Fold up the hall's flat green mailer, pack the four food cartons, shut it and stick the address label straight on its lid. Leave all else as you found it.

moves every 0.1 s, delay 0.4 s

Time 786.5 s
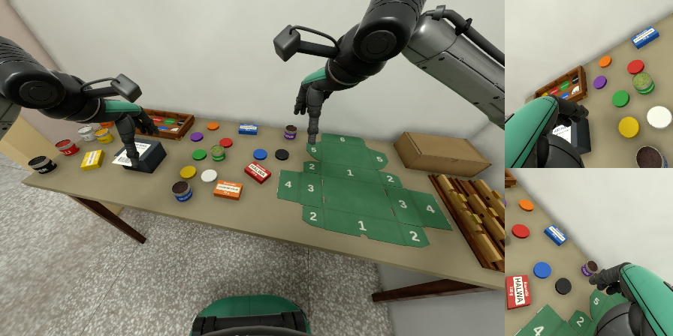C548 R534554335500600501493499600096t515488623i521606624m504606625r487607622l472604602e611539283 L439567327501600500506500400096t515512623i521394624m504394625r488393622l472396602e390563250 E497540

hold
E490502
E465507
E431514
E403519
E390522
E397520
E424515
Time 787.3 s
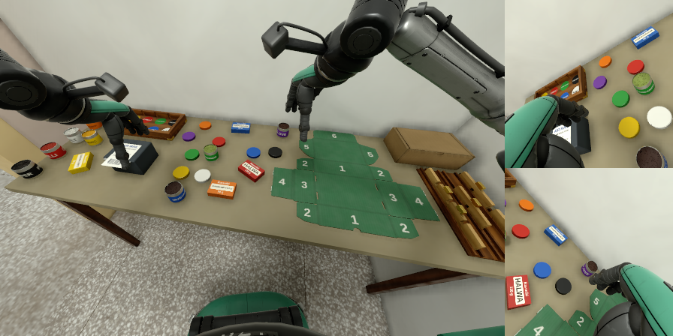C549 R521553338500600501481499598096t515488623i521606624m504606625r487607622l472604602e604538295 L428566319501600500518500402096t515512623i521394624m504394625r488393622l472396602e388562237 E491541

hold
hold
hold
hold
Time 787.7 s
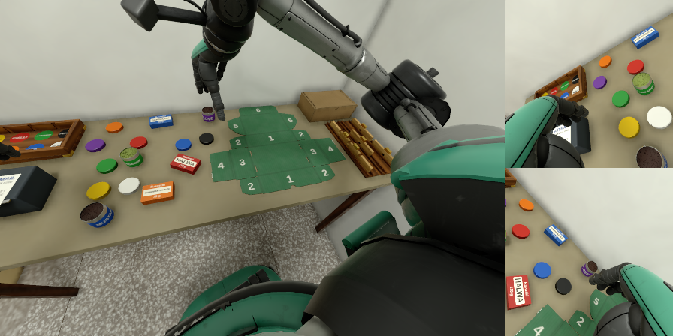C553 R474552336500600501442499582096t515488623i521606624m504606625r487607622l472604602e567537331 L398565279501600500557500418096t515512623i521394624m504394625r488393622l472396602e395561188 E466546

hold
hold
hold
R500497500 L500497500
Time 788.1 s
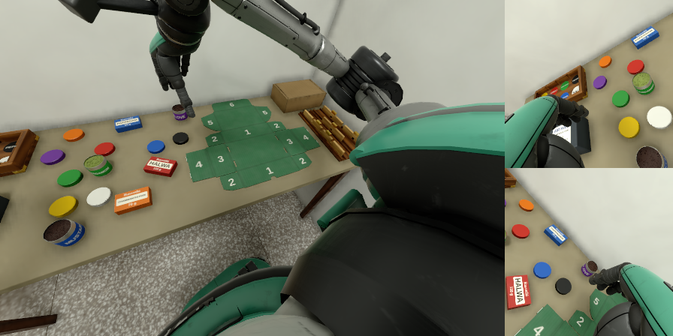C553 R467552334500600501437499578096t515488623i521606624m504606625r487607622l472604602e560537335 L395565273501600500563500422096t515512623i521394624m504394625r488393622l472396602e398561181 E462547

R501489499e495503498 L501489499e502493501
R501480499501500500500e492501495 L501480499e504485500
R501473499e492495493 L501473499501500501500e505479501
R501473499e491493493 L501473499e504479502
R500478499500500500500e493492493 L500478500e504480501
R499482500e494492493 L499481501e505481501
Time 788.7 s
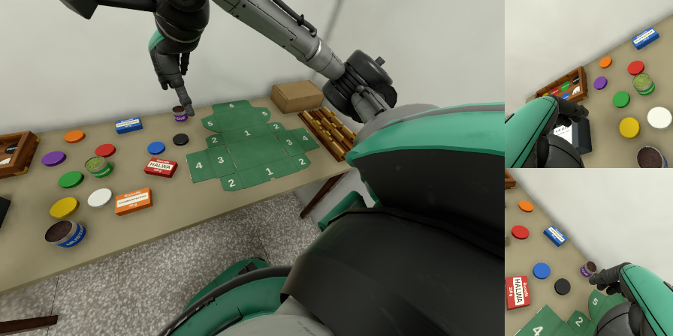C553 R467551334499600501437499578096t515488623i521606624m504606625r487607622l472604602e557541335 L394564273501600501563500422096t515512623i521394624m504394625r488393622l472396602e398561183 E462547

R498485501e495493492 L499486501e506483499
R499492501e496499493 L500492501499500499500e505488498
Re497504495 L500499500e503496499
hold
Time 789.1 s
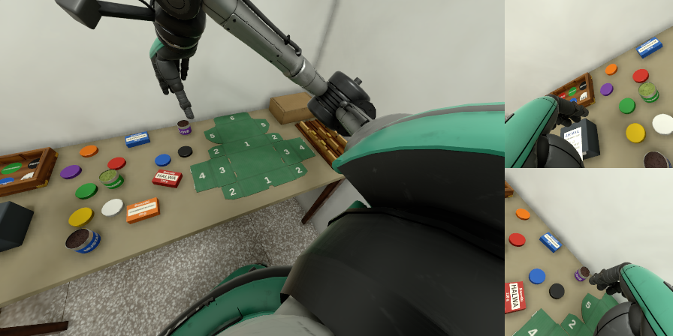C551 R464551338499600501437499577096t515488623i521606624m504606625r487607622l472604602e551548336 L391564276500600501563501422096t515512623i521394624m504394625r488393622l472396602e397563187 E462547

R500500501499500500500
hold
R500499500500500500500
B498498497
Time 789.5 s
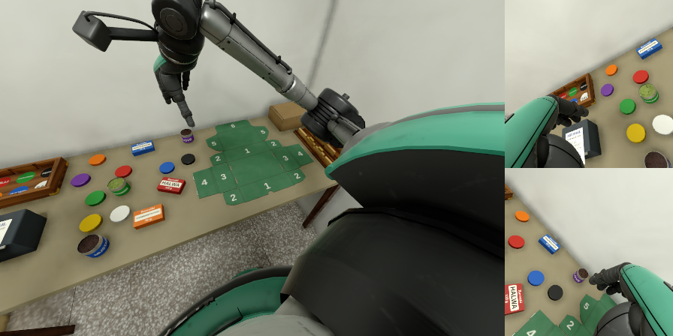C550 R463555339499600501437499577096t515488623i521606624m504606625r487607622l472604602e549553335 L390568278501600500563499422096t515512623i521394624m504394625r488393622l472396602e397566188 E462547

B492491490
B485483481
R505498500 B477476472
B472470465
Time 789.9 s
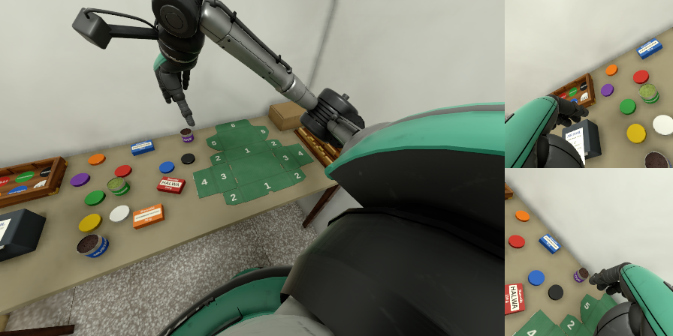C550 R463554339500600500437499577096t515488623i521606624m504606625r487607622l472604602e549553335 L390568278501600500563499422096t515512623i521394624m504394625r488393622l472396602e398565188 E462547

B468466461
B468465459
B469467460
B472471465
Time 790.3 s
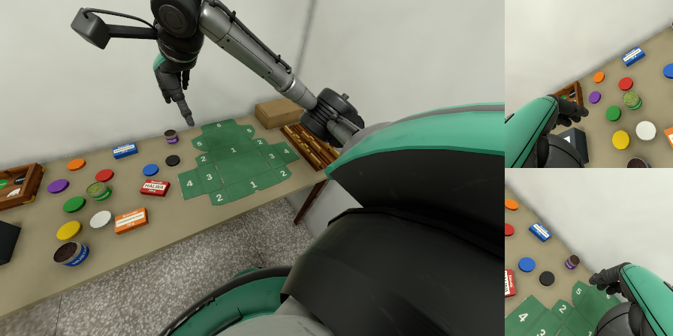C550 R463554339500600500437500577096t515488623i521606624m504606625r487607622l472604602e549553335 L390568278501600500563499422096t515512623i521394624m504394625r488393622l472396602e398565187 E462547

B477476472
B484483480
R497500499 B492491489
hold
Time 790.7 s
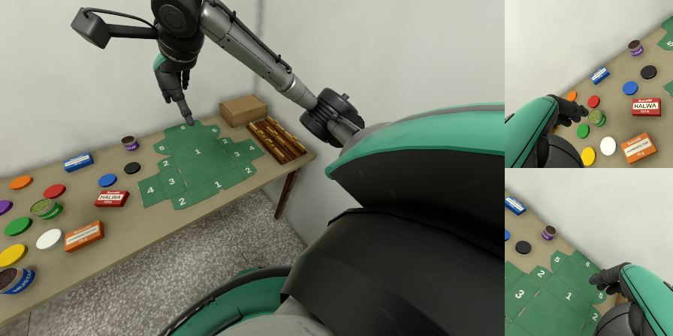C550 R462554339499600500437499577096t515488623i521606624m504606625r487607622l472604602e548553335 L390567278501600500563500422096t515512623i521394624m504394625r488393622l472396602e397565187 E462547

hold
hold
hold
hold
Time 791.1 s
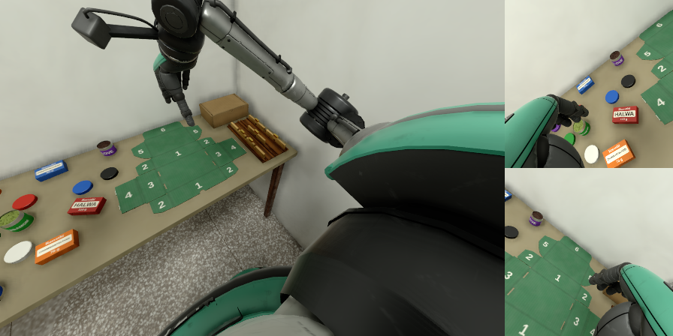C550 R463554339499600500437499577096t515488623i521606624m504606625r487607622l472604602e548553335 L390567278501600500563500422096t515512623i521394624m504394625r488393622l472396602e397565188 E462547

hold
Li499500500m500508500r500502501
Li497500500m500530494r500525500l501510505
Li495500500m501553474r501555484l504540505
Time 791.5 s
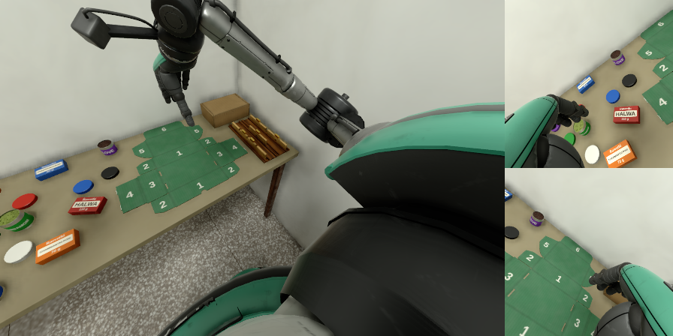C550 R463554339500600500437499577096t515488623i521606624m504606625r487607622l472604602e548553335 L390567278501600500563500422096t515512623i521394624m504394625r488393622l472396602e397565188 E462547

Li495500500m502551453r502559458l507562483
Lm502530457r502538446l506552457
Lm501509475r501513462l503524456
Lr501501484l500502475
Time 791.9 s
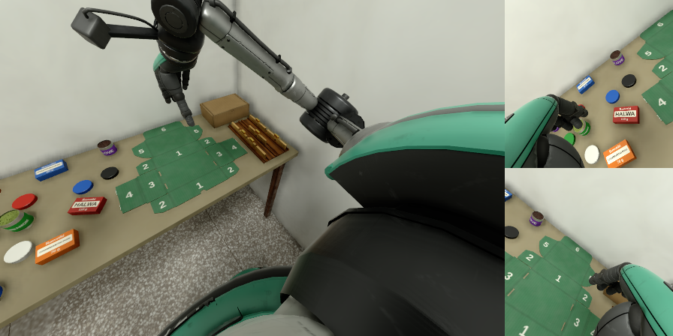C550 R463554339500600500437499577096t515488623i521606624m504606625r487607622l472604602e549553335 L390567278501600500563499422087t515512623i518395624m505427618r488422620l473410608e398565188 E462547

Ll500499491
Lr500500499l500499497
Lr500500499
Ll500500499
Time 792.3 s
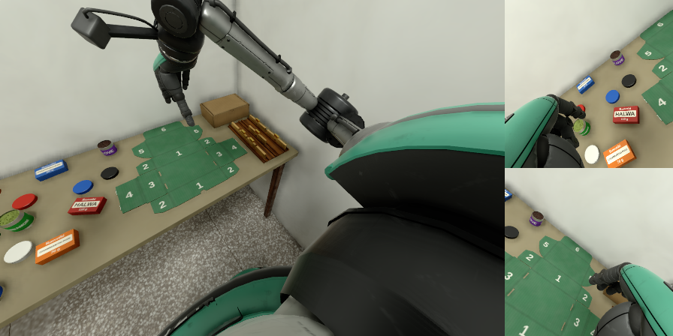C550 R463554339500600500437499577096t515488623i521606624m504606625r487607622l472604602e548553335 L390567278501600500563500422072t515512623i515395624m506456575r490460567l478462564e397565188 E462547

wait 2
Ll501500499
Rm500497500
Ri498500500m500480498r500487501l500497502
Ri496500500m500453483r500460494l502476507
Ri495500500m502444459r502439468l506444494
Rm503461454r503449451l507439465
Ri498500500m502485467r502476453l504462454
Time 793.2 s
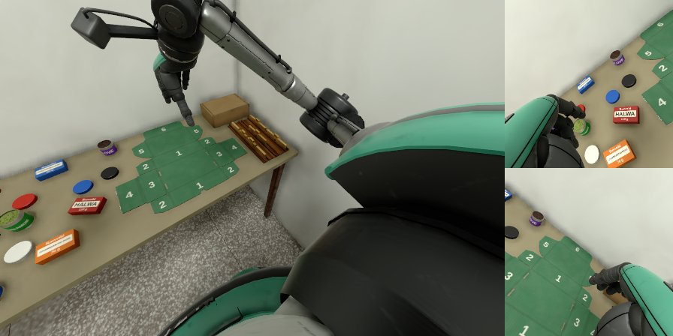C550 R463554339500600500437499577096t515488623i521606624m504604625r487606622l472604602e549553335 L390567278501600500563500422072t515512623i515395624m506456575r490460566l479461560e397565188 E462547

Rr501496474l501491465
Rl500500488
Rr500500498l500501496
Rl501500498
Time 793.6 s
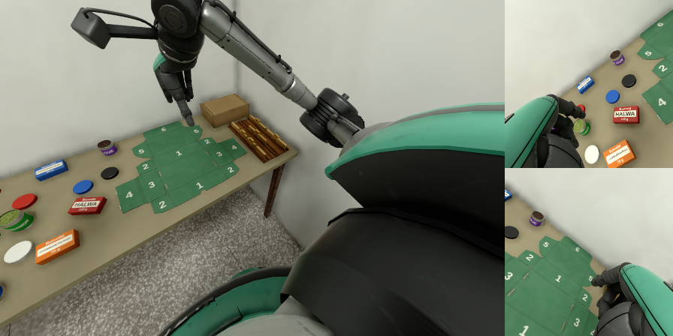C550 R463554339500600500437499577072t515488623i516604624m506545582r490541583l478540584e549553335 L390567278501600500563500422072t515512623i515395624m506456575r490460566l479461560e397565188 E462547

hold
hold
Rl500501499
R501507507499499500500 L499506506499501500500
R501522522498498498500 L496517519498503499500
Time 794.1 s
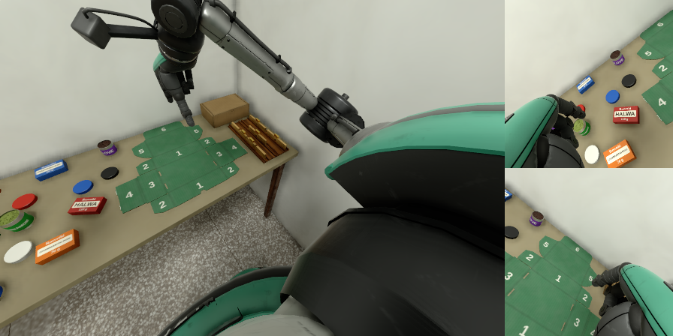C550 R463554339500600500437499577072t515488623i515606624m506544574r490540566l479538561e549553335 L390567278501600500563500422072t515512623i515395624m506456575r490460566l479461560e397565188 E462547

R503534534498497497500 L495526530497504498500
R506537539498496498500 L497530534497504498500
R507537539498496498500 L498529534497504499500
R508536538498496498500 L498528533498505499500
R508536537498496498500 L498528532498505499500
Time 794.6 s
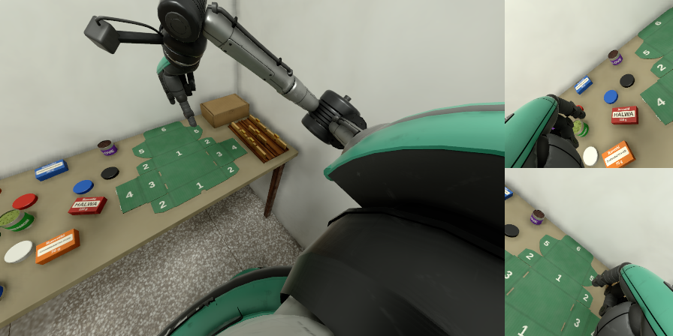C550 R463560345502600499435502576072t515488623i515606624m506544574r490540566l478539560e553556335 L389572283502600498561497421072t515512623i515395624m506456575r490460566l479461560e398567194 E462547

R507536537498496498500 L498529532497505499500
R507536538498496498500 L498529533497504499500
R507536538498496498500 L498529534498504499500
R507536538498496498500 L499529533498505499500
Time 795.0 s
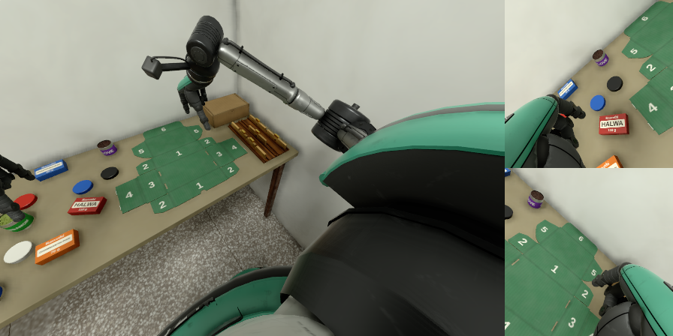C550 R465576361505600495431507572072t515488623i515606624m506544574r490540566l478539560e558559332 L388585297505600493555492417072t515512623i515395624m506456575r490460566l479461560e400571204 E462547

R507536537498496497500 L498528533498505499500
R507536537498496497500 L498528533498504499500
R506535538498496498500 L498528533498504499500
R506535538498496498500 L498528532497505499500
